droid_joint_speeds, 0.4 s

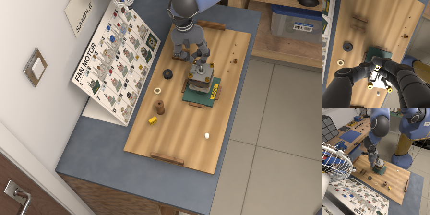R joints -12 130 -16 96 -62 41 -53, 535 -787 161, -12 6 -99, -90 42 14, 0, tips 0 -12 176, 15 0 174, -15 16 178. Torso joints 574. Base. Camera 862 11 1330, -11 -49 -87, -92 37 -10

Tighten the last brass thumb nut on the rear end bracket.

[0.03, -0.03, 0.01, 0.00, -0.03, -0.01, 0.17, 1.00, 0.000, -0.043, 0.022, 0.000, 0.014, 0.007, 0.000, 0.041, 0.017, 0.000, 0.000, 0.000, 0.000]
